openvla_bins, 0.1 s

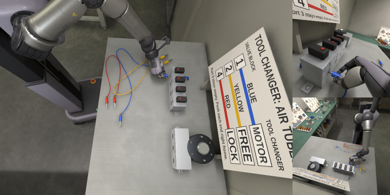R 94 -114 750, 51 34 79, -7 93 -36, 2, tips 12 27 104, 13 48 105, 5 37 55, -8 30 54. Base. Camera 705, 5 -35 -93

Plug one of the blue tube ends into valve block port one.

128 128 128 128 128 128 0 128 128 128 128 128 128 128 128 128 128 128 128 128 128 128
